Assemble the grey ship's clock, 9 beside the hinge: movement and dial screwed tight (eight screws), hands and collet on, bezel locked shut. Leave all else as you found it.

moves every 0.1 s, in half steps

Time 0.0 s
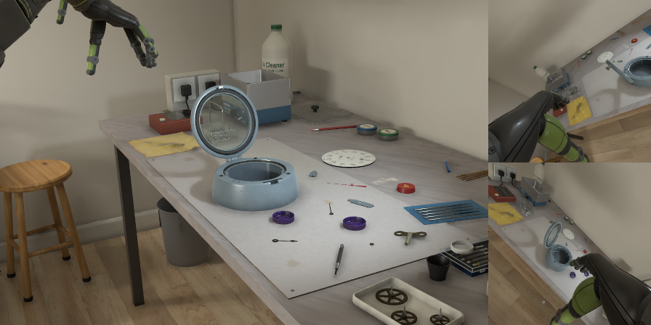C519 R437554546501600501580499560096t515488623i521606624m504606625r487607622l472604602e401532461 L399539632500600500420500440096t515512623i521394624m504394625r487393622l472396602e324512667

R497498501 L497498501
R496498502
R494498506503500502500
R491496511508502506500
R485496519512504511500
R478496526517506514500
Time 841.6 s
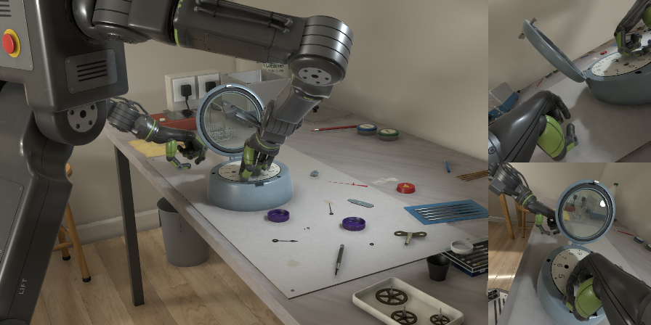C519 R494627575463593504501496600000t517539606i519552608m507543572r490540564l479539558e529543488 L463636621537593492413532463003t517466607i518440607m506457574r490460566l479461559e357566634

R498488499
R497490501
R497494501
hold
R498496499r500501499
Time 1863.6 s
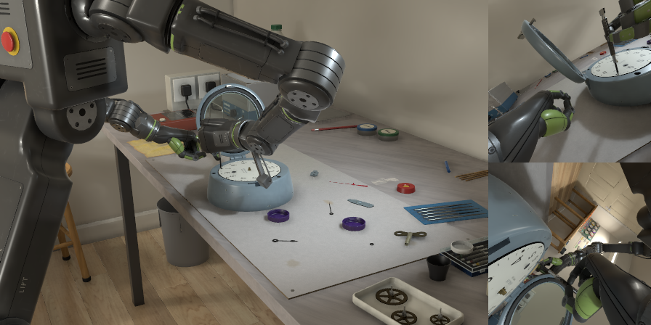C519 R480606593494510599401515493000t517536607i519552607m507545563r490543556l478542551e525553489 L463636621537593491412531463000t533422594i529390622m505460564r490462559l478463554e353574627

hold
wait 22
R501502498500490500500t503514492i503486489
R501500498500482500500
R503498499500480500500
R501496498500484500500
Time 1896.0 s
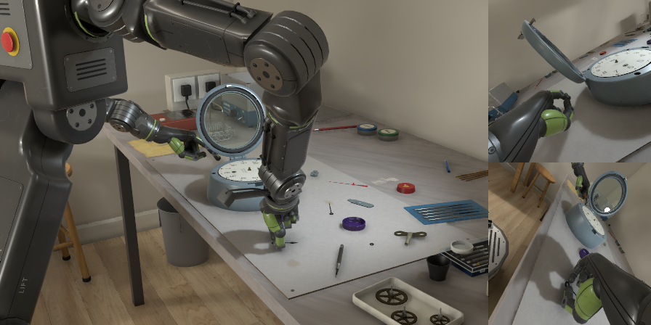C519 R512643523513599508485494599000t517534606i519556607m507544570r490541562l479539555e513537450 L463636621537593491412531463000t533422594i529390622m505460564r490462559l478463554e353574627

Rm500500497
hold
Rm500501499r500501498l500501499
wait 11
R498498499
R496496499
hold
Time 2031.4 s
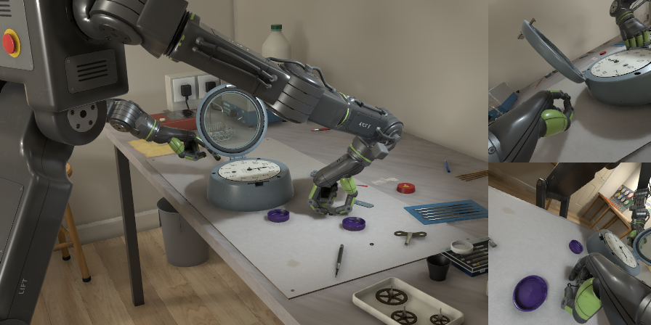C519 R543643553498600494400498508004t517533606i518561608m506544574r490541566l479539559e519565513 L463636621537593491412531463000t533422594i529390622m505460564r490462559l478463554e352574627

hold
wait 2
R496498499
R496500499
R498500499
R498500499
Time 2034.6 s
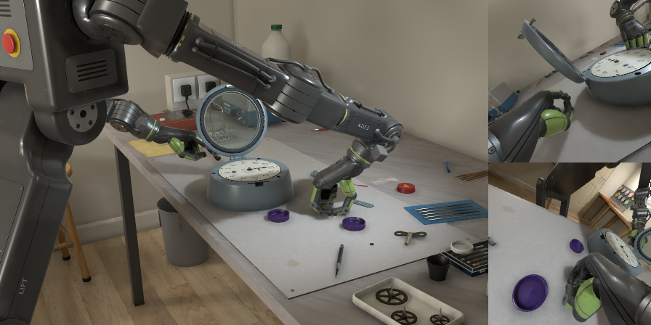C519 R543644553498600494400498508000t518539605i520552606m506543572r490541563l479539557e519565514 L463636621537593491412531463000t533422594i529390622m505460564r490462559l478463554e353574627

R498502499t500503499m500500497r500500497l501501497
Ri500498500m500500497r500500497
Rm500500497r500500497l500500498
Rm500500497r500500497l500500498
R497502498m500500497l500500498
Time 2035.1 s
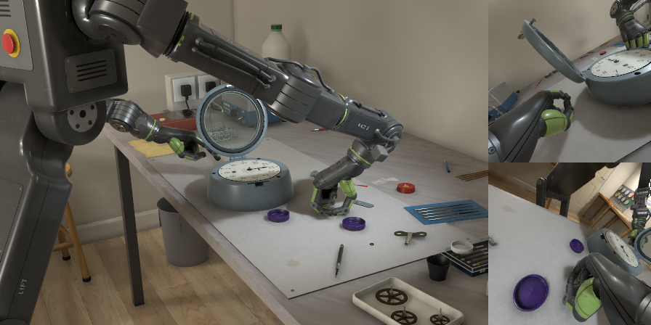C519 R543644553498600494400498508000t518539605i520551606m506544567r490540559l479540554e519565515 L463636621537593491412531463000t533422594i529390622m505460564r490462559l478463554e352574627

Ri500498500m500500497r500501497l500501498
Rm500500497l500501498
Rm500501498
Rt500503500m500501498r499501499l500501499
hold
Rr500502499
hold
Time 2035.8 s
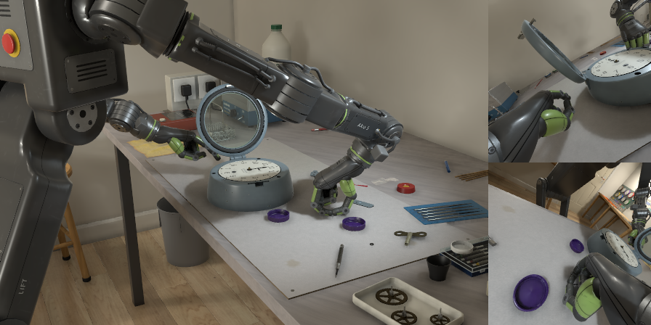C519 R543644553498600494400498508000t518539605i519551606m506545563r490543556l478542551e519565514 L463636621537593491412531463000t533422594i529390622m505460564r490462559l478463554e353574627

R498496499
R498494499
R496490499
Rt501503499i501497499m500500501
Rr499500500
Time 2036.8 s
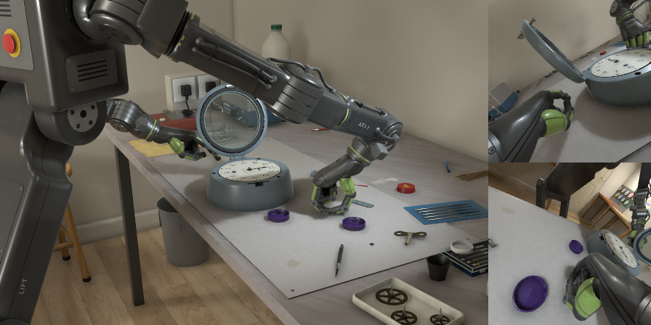C519 R543643553498600494400498508000t518540606i519551607m506545562r489543556l478542551e519565513 L463636621537593491412531463000t533422594i529390622m505460564r490462559l478463554e352574627

R499494509t500501499i500500499m500500504r500498502l500499501
R501494510t500497500i499505500m500499504r500499504l501499503
R501494510499500497500t500495501i499508501m500500507r500498509l501498507
R501494510m500500505l501498507
R499494509
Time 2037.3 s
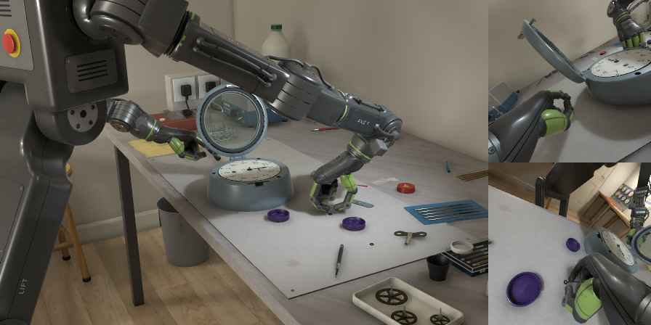C519 R544642556499600494400499508001t518536606i518559608m506544570r490540565l479539559e519564516 L463636621537593491412531463000t533422594i529390622m505460564r490462559l478463554e352574627

R497494505m500500502r500500502
Rm500500502
Rm500500502
Rm500500502
R498498499m500500502
hold
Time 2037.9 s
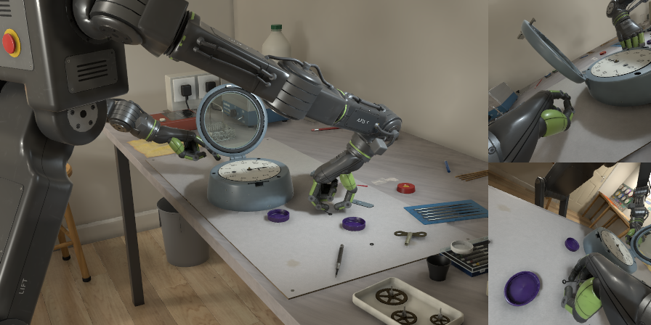C519 R544642557499600494400499508002t518535607i518559608m506544574r490540566l479539559e519564517 L463636621537593491412531463000t533422594i529390622m505460564r490462559l478463554e352574627

hold
hold
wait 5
R494496494
R493496488
R493498486
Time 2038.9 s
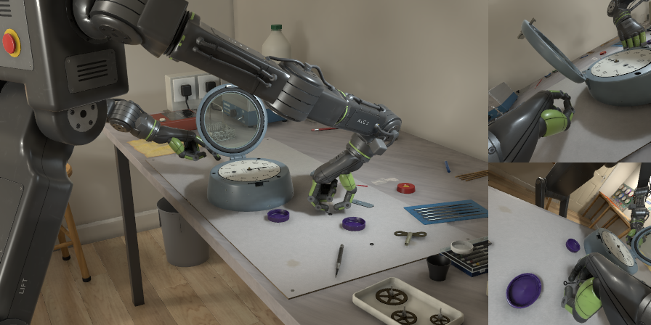C519 R543641555499600494400499508002t518535607i518559608m506544574r490540566l479539559e519564515 L463636621537593491412531463000t533422594i529390622m505460564r490462559l478463554e352574627

R493500488
R496500492
R495502497
hold
hold
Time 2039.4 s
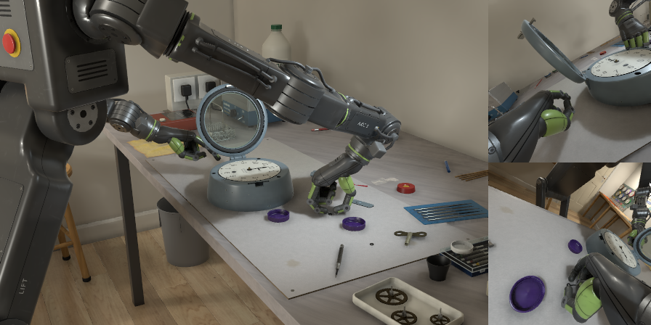C519 R542642554499600494400499508002t518535607i518559608m506544574r490540566l479539559e519565512 L463636621537593491412531463000t533422594i529390622m505460564r490462559l478463554e352574627

hold
R497498498
hold
R498500499
hold
R497500501
hold
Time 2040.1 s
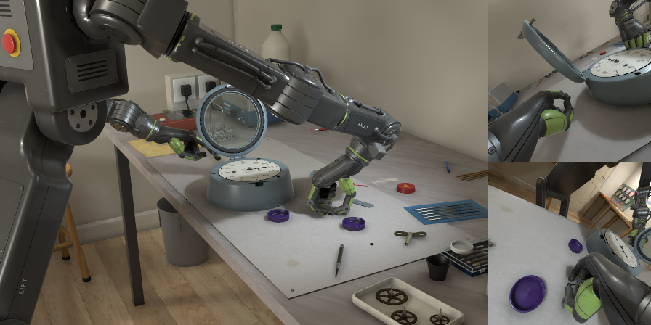C519 R542643554499600494400499508002t518535607i518559608m506544574r490540566l479539559e519565513 L463636621537593491412531463000t533422594i529390622m505460564r490462559l478463554e352574627

R497500498
hold
R498500499
hold
R498496499
hold
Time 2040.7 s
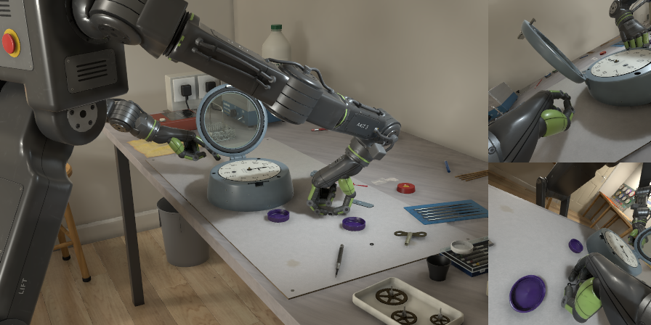C519 R542643554499600494400499508002t518535606i518559608m506544574r490540566l479539559e519565513 L463636621537593491412531463000t533422594i529390622m505460564r490462559l478463554e352574627

R497498498
hold
hold
hold
hold
R498500499
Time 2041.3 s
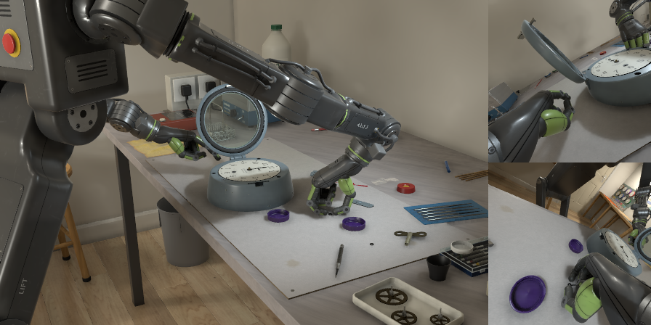C519 R542643554499600494400499508002t518535606i518559608m506544574r490540566l479539559e519565513 L463636621537593491412531463000t533422594i529390622m505460564r490462559l478463554e352574627

R498502499
R498504499
Rt499500500
hold
Rt500501499i500498499
Rt501504498i501495498m500500497r500500497l500501498
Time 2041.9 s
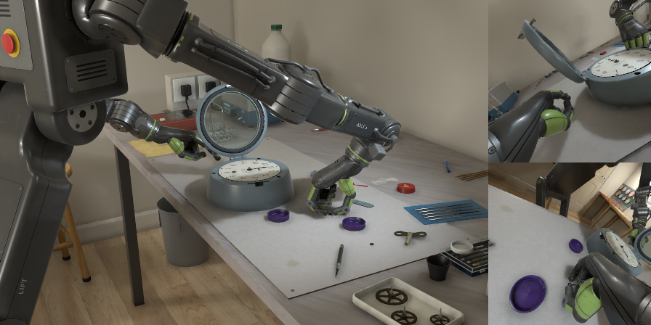C519 R542643554498600494400499508001t517536606i518559607m506544574r490540566l479539559e519565514 L463636621537593491412531463000t533422594i529390622m505460564r490462559l478463554e353574627

Rt501507497i501493497l501500497
Rm500500497r500500497l501501497
R497500498500500500500t500503499i500498500m500500497r500500497l501501497
R496498499501500503500t499496502i499504503m500500497
Rt499495503i499505503m500500497r500501498l500501498
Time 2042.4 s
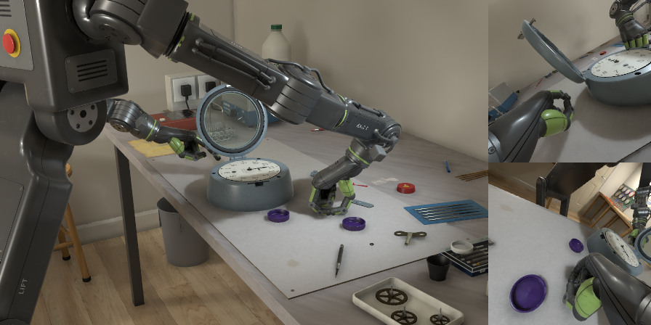C519 R542644554498600494400498508000t518540604i519553605m506544569r490541561l479540555e519565515 L463636621537593491412531463000t533422594i529390622m505460564r490462559l478463554e352574627

Rm500500501r500501500l500500501
Rm500500503r500500502l500499502
Rt500496502i499504502
Rt500496502i499504502m500500502r500500502l500500502
Rt500495503i499504503m500500502r500500502l500500502
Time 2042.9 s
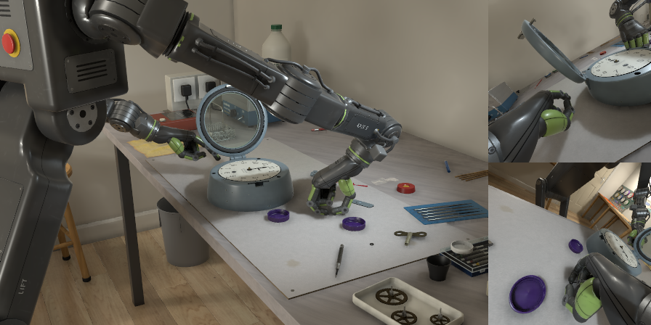C519 R542644554497600494400498508000t518537605i519558606m506544571r490541563l478539557e519565515 L463636621537593491412531463000t533422594i529390622m505460564r490462559l478463554e352574627

R498502499m500500502r500500502
R498498499t500495502i499503503m500500502r500500502l500500502
Rm500500502
Rt500497502r500499501l501500501
hold
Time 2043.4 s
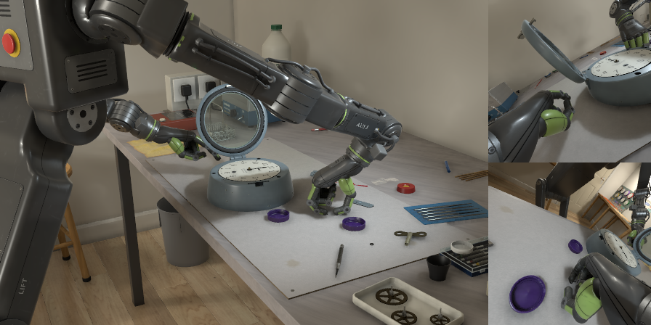C519 R542643554497600494400498508003t518534607i518559608m507543574r490540566l479539559e519565514 L463636621537593491412531463000t533422594i529390622m505460564r490462559l478463554e353574627

hold
R498494499t500499501
R498490499
R498490499t500501500i500499500
Rt500502499i501498499
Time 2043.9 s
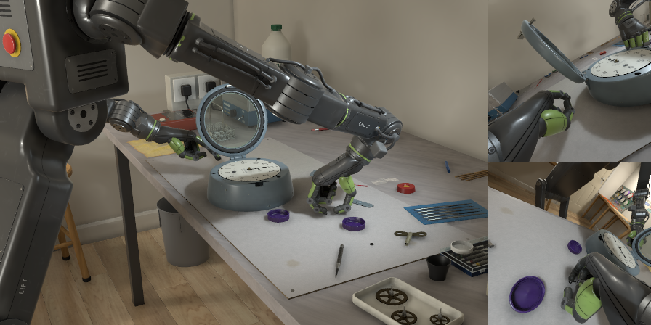C519 R542642554497600494400498508004t518533608i518560609m507544574r490540566l479539559e519565513 L464636621537593491412531463000t533422594i529390622m505460564r490462559l478463554e353574627

hold
R496496499i500499499
hold
hold
R497496505t500498500i500502500
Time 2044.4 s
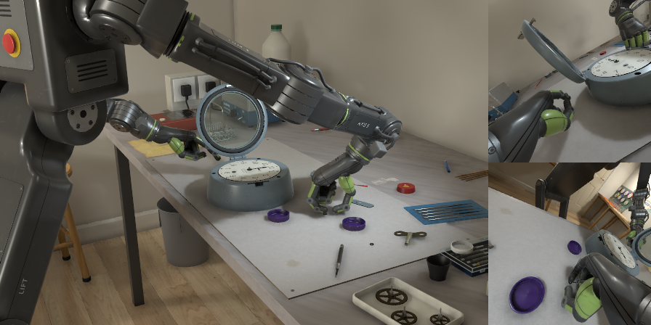C519 R542642554497600494400498508002t518535607i518559608m507544574r490540566l479539559e519565513 L463636621537593491412531463000t533422594i529390622m505460564r490462559l478463554e352574627

R496496509499500502500
R497496512
R498496511499500502500
R496496509499500502500
R496496509497500501500
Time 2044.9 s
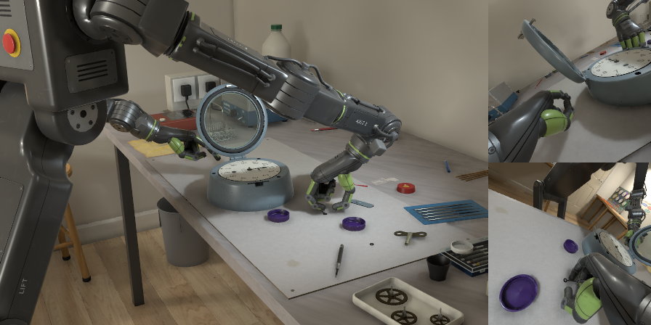C519 R542642557495600493400496508005t518533607i518561608m507544574r490540566l479539559e518564518 L463636621537593491412531463000t533422594i529390622m505460564r490462559l478463554e352574627

hold
R497496501
hold
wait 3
R497498498
hold
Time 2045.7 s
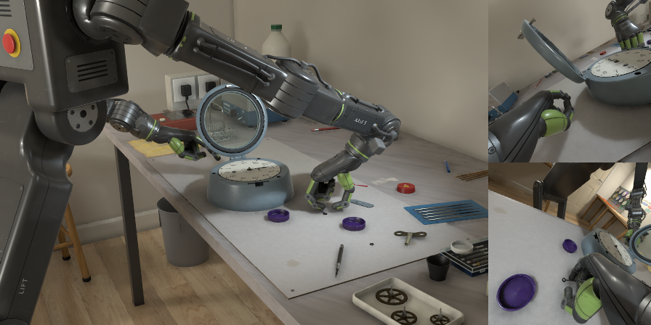C519 R542642557495600492400496508005t518533607i518561608m507544574r490540566l479539559e518564520 L463636621537593491412531463000t533422594i529390622m505460564r490462559l478463554e352574627

R498498499
hold
hold
hold
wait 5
R493498493
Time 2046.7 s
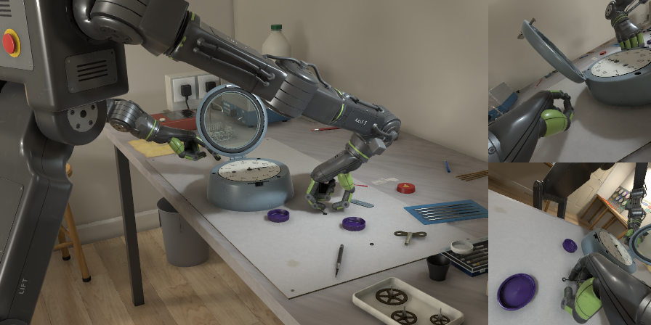C519 R542642558495600492400496508005t518533607i518561608m507544574r490540566l479539559e518564521 L463636621537593491412531463000t533422594i529390622m505460564r490462559l478463554e352574627

R489498488
R489498483
R490498486
R492500490
R493500496
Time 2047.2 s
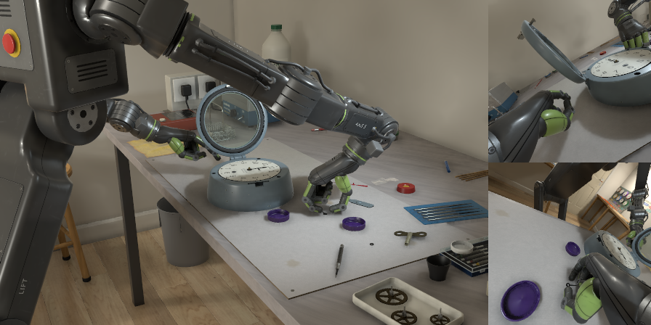C519 R540642555496600492400496508005t518533607i518561608m507544574r490540566l479539559e519566513 L463636621537593491412531463000t533422594i529390622m505460564r490462559l478463554e352574627

R495500497
R497498498
hold
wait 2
R498498499
R498500499
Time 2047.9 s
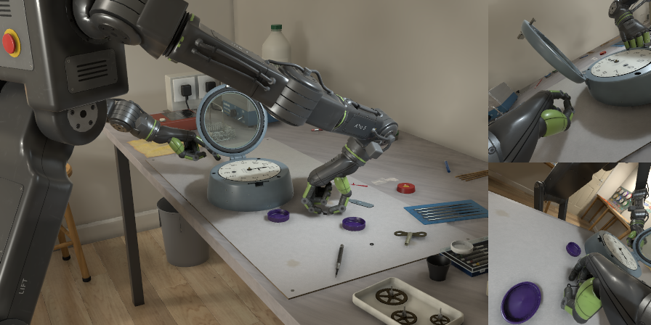C519 R540642554495600492400496508005t518533607i518561608m507544574r490540566l479539559e519566513 L463636621537593491412531463000t533422594i529390622m505460564r490462559l478463554e352574627

hold
R496500499
hold
R497500501
R498500499
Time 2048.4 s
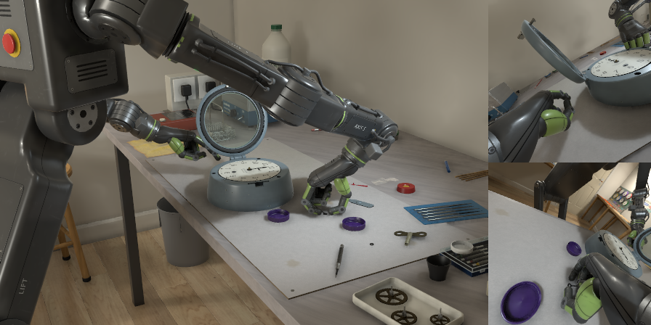C519 R540643554495600492400496508004t518533606i518561608m507544574r490540566l479539559e518566514 L463636621537593491412531463000t533422594i529390622m505460564r490462559l478463554e352574627

hold
R498498499
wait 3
Rt499499500
Rt499498500
R497498498
R497500498
R497502498
R497504498
hold
hold
